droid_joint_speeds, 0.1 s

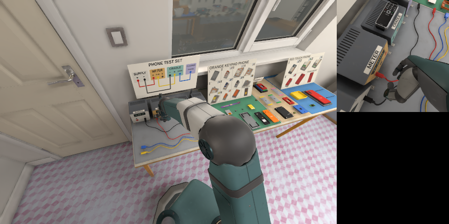R joints -70 36 94 35 116, 244 584 68, -36 61 -71, 62 -41 -67, 13, tips 17 27 106, 18 66 108, 7 44 74. Torso joints 473. Base. Head 46 52. Camera -8 227 696, 43 44 -79, 72 -70 0

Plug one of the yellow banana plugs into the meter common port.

[0.00, -0.01, 0.01, 0.00, 0.00, 0.87, 0.000, 0.000, 0.000, 0.000, 0.000, 0.000, 0.000, 0.000, 0.000, 0.001, 0.000, 0.000, 0.00, 0.00, 0.00]
